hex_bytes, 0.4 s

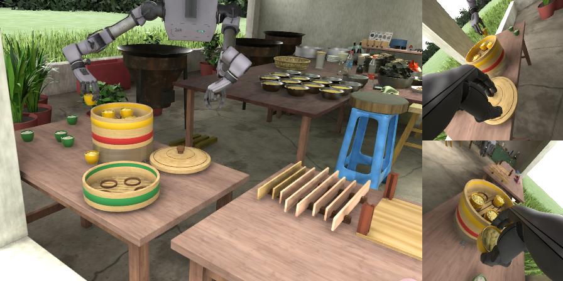R -550 470 1778, 0 100 0, 79 0 -61, 53, tips 15 11 124, 23 79 125, 5 79 125, -12 41 56, -27 39 52. L 43 460 1692, 0 100 1, 100 0 4, 32, tips 15 -23 125, 23 -70 125, 5 -70 125, -11 -40 66, -27 -38 59. Base. Camera 711, 2 35 94, 100 -5 0

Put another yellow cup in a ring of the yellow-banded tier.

6F5C116D08008008009A78008008008008008008008008007FF80C7FB800800800800800800800800800AAE800800800800800800800800800800800800800800800800800800
